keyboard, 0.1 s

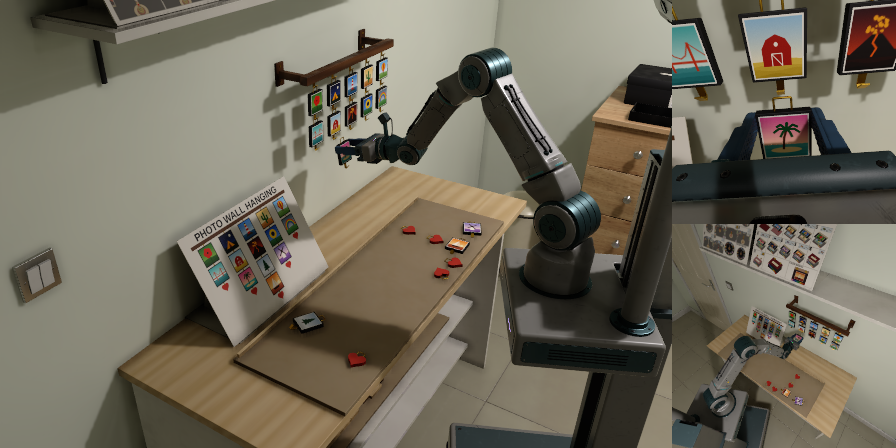R 20 747 1736, -82 18 54, 55 -1 83, 57. Base. Camera 1061, -1 50 86, 100 1 0

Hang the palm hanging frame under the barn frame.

> a2 r1 w1 x8
